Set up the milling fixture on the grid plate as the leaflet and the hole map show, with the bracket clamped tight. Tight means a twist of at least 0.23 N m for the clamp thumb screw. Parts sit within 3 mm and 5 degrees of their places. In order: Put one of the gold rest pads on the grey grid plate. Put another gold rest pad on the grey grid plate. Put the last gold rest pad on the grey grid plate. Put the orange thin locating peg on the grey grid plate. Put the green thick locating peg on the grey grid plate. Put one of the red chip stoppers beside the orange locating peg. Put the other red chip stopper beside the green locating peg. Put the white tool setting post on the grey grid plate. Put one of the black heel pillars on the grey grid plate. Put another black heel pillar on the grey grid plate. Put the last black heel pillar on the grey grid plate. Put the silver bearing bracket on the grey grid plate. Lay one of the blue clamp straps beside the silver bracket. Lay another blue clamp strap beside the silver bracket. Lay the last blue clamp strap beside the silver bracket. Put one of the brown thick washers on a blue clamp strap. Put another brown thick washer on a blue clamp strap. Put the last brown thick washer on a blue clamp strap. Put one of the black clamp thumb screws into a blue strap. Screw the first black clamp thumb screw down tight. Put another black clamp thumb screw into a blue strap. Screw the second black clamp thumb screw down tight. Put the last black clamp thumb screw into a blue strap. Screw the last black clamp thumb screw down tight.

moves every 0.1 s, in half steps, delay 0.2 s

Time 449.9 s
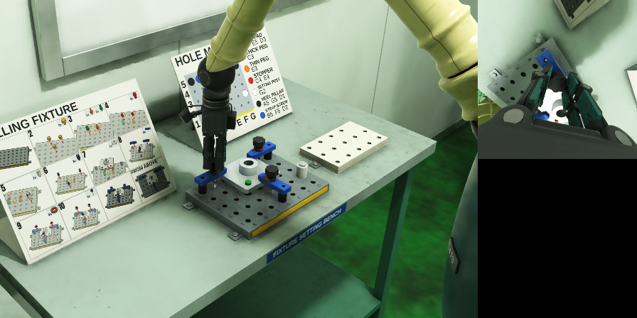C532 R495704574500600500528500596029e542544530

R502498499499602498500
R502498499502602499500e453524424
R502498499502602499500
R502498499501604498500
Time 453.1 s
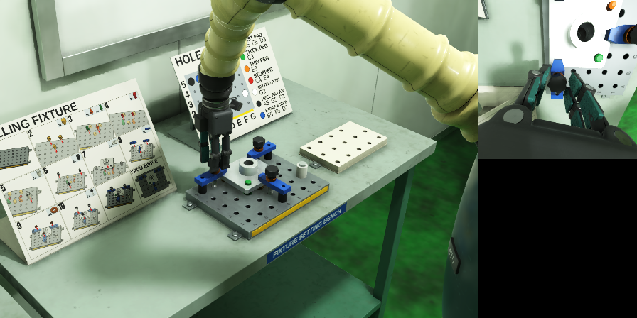C532 R495704574500600500565500424037e519561492

R502500499502396499500e533464555
R500498500500398500500
R500498500499396498500
R500498500499396498500
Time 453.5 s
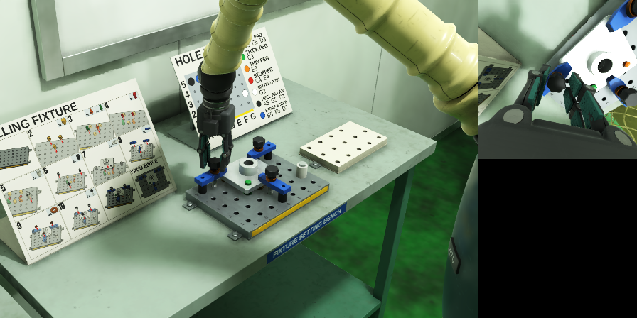C532 R495704574500600501598500482037e525555501

R500500500500398500500
R499500498500398500500e539478562
R501498498500396500500
R499498498500398500500
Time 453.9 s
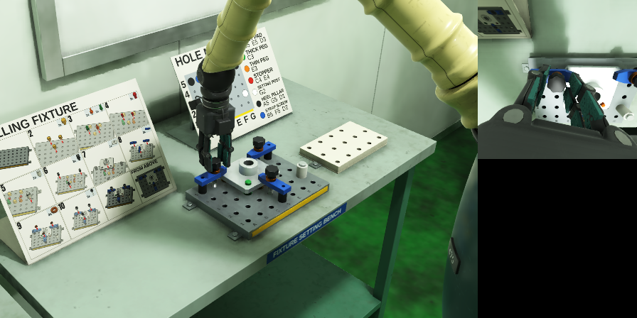C532 R495704574500600500577499564037e535547519

R500498500500398500500
R500500500500398500500
R501500498500396500500
R501500498500404500463e533498549
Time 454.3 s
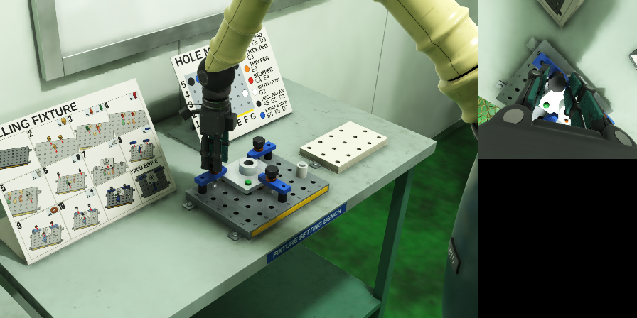C532 R495704574500600500510500599037e544544533

R500498500500448500500
R499498498500498500500
R499498498500548500500
R499498498500584500500
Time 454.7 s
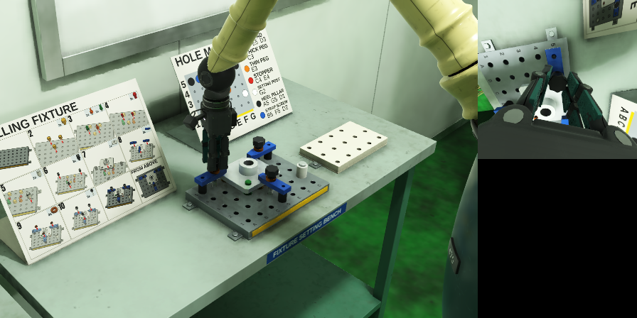C532 R495704574500600500468500595030e548544539

R499498498500600500500
R500498500500604500500
R500498500500602500500
R500498500500602500500
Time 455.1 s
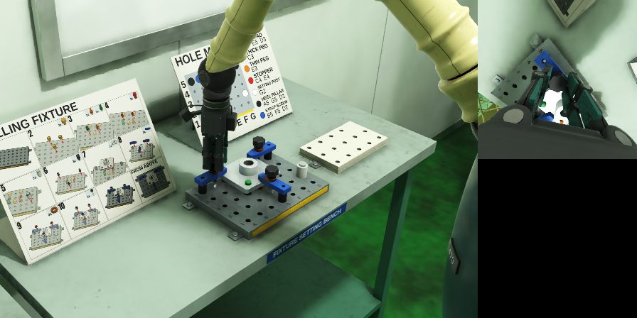C532 R495704573500600500538500593030e541545528

R500498500500602500500
R501498502499602498500e454524426
R501498502499602498500
R501498502502600499500
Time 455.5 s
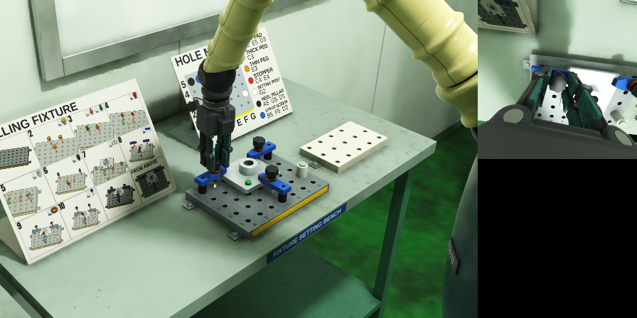C532 R495704573500600500587500549030e535547519

R501498502502600499500
R502498501501602498500
R502498501501602498500e458544427
R502498501501602498500
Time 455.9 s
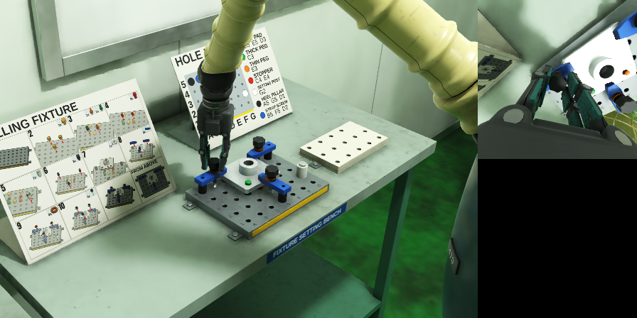C532 R494705573500600499595500467029e525555502

R502498501501602498500
R502498501501602498500e466548441
R502498501499602498500
R504498501499602498500e473546450
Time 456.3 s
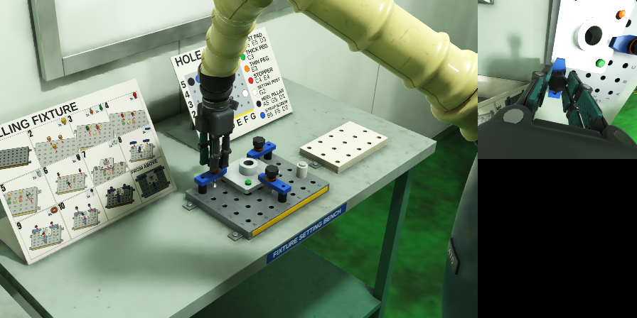C532 R494705573499600500554500416029e519561492

R504498501499602498500
R504498499499598498500e478544459
R501498498500470500500
hold
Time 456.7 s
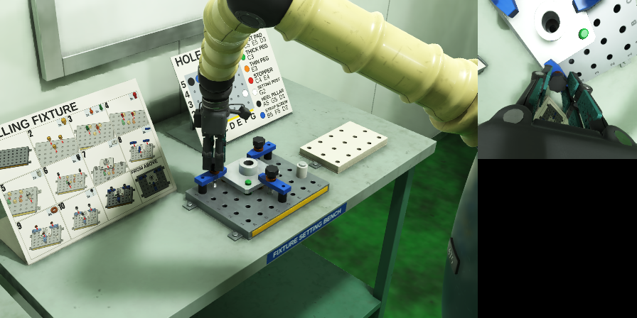C532 R495705574500600500474500403030e513573480

hold
hold
hold
R499498498500524500500
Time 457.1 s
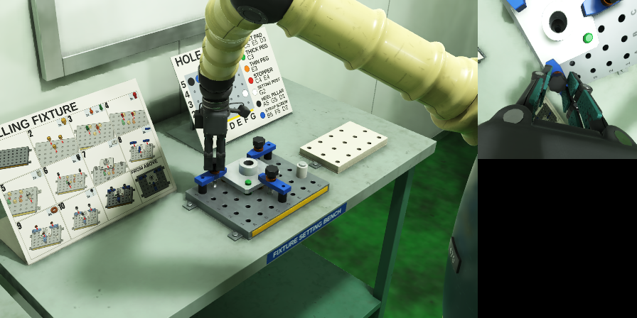C532 R495705574500600500503500400029e514569483

R499498498500550500500
R499498498500560500500e489524478
R499498498500558500500
R499498498501538502500
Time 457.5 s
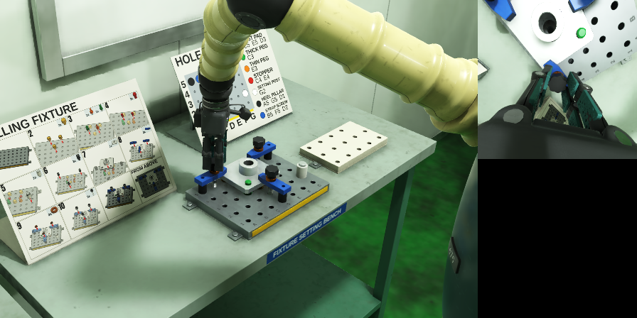C532 R495705574500600500481500402029e514571482

R499498498501516502500
hold
hold
R499498498499504498515
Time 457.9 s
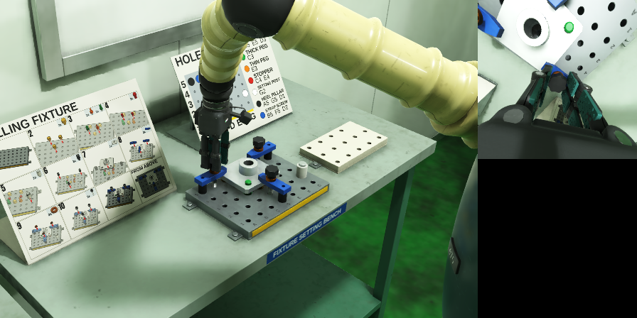C532 R495705574500600500461500408029e512574479

R499496498499504498508
R500496500
hold
R502496499
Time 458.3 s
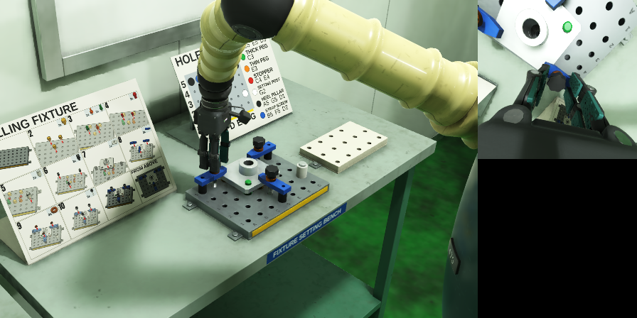C532 R494704573500600500459500409037e512574479

R502488499
R499468498e507488488
R499446498500500500540e512478478
R500420500500500500540e520464475
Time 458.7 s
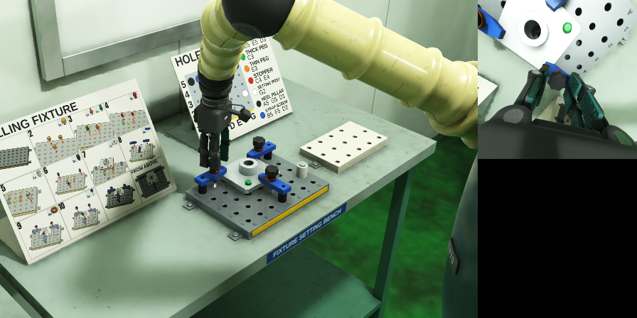C532 R494701574500600500459500409037e513572478

R500404500500500500540
R502416499500500500526e533448491
R500440500e533446507
R500470500e521466508
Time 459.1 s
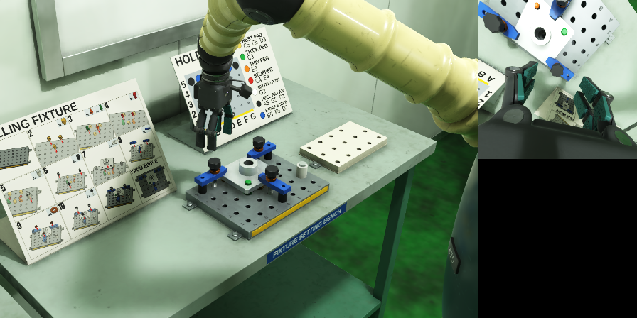C532 R495683573500600500459500409079e519563473

hold
hold
hold
R500498500
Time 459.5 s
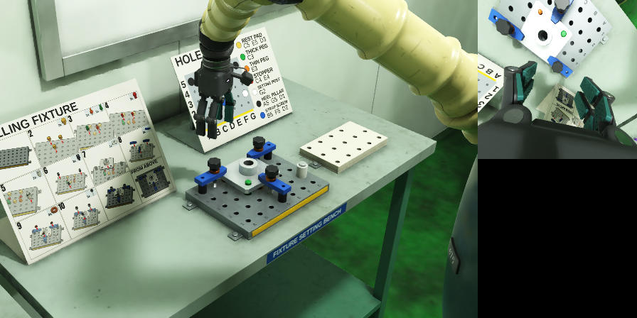C532 R494679573500600500459500409079e521559474

hold
hold
hold
hold
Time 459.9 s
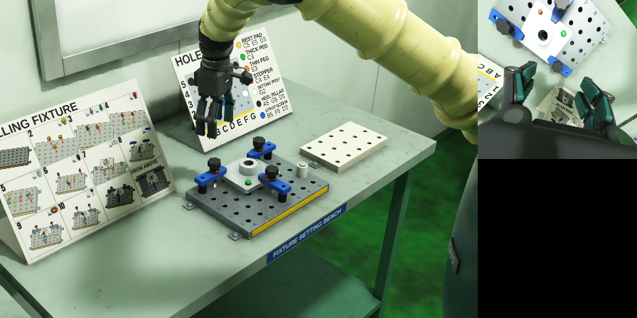C532 R494679574500600500459500409079e521559474

hold
hold
hold
hold
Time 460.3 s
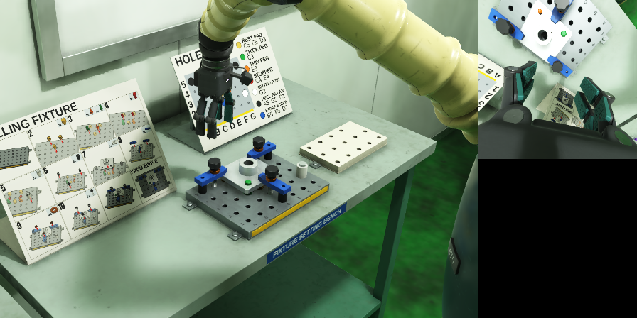C532 R494679574500600500459500409079e521559474

hold
hold
hold
hold
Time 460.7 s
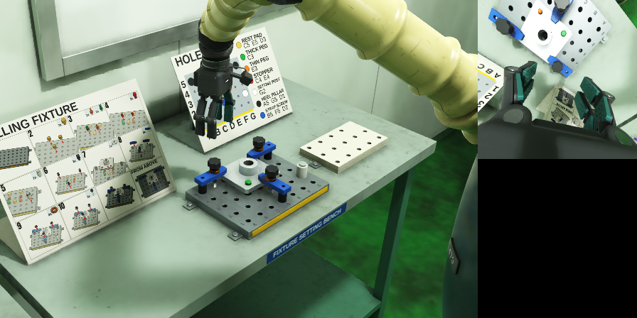C532 R494679574500600500459500409079e521559474

done
